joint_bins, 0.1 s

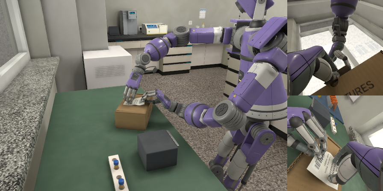R joints 100 16 -117 61 129 -31 -57, 591 -2 1008, 23 -3 -97, 23 97 2, 36, tips 14 21 124, 20 72 125, 4 72 125, -13 73 121. L joints 45 23 -83 85 -81 -70 120, 525 7 1013, 96 -13 -26, -26 4 -97, 0, tips 15 -41 124, 18 -51 125, 4 -51 125, -13 -47 120. Torso joints 535. Base. Camera 488 1001 1455, 4 -92 -39, -100 -4 -1

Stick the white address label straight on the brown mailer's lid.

128 128 128 128 128 128 128 97 128 128 128 128 128 128 128 128 128 128 128 128 128 128 128 128 128 128 128 0 128 128 128 128 128 128 128 128 128 128 128 128 128 128 128 128
